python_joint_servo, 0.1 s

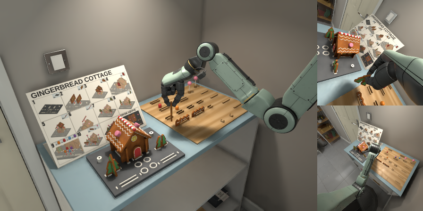R joints -27 13 113 18 -89 -22, 525 319 145, 4 5 -100, 57 82 6, 0, tips 19 45 148, 22 66 150, 8 54 76, -13 52 68. Torso joints 729. Camera -253 689 631, 80 -32 -50, -39 -92 -4
arm.servo_j([-0.473, 0.233, 1.969, 0.309, -1.554, -0.391])
arm.gripper.move(0.000)
arm.move_thumb(0.019, 0.045, 0.148)
arm.move_index(0.022, 0.066, 0.150)
arm.move_middle(0.008, 0.054, 0.076)
arm.move_ring(-0.013, 0.052, 0.068)
torso.move(0.729)

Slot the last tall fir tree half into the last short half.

arm.servo_j([-0.493, 0.253, 1.959, 0.390, -1.600, -0.478])
arm.move_thumb(0.020, 0.054, 0.145)
arm.move_index(0.023, 0.059, 0.147)
